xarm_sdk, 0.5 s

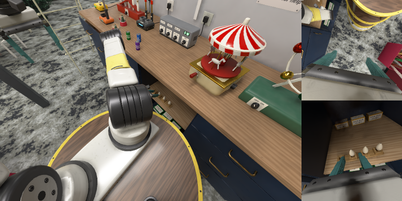R 290 -563 600, -14 -78 -61, -98 18 0, 50. L 535 -103 1115, 0 0 -100, 0 100 0, 110. Camera -89 -57 1391, 37 -44 -82, -76 -65 0
right.set_servo_cartesian([289.6, -562.8, 599.9, -179.6, -52.5, -100.5])
right.set_gripper_position(384)
left.set_servo_cartesian([534.7, -103.4, 1114.6, 179.9, -0.1, -180.0])
left.set_gripper_position(850)

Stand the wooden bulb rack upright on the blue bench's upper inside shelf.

right.set_servo_cartesian([301.8, -494.6, 638.6, -179.8, -52.6, -100.5])
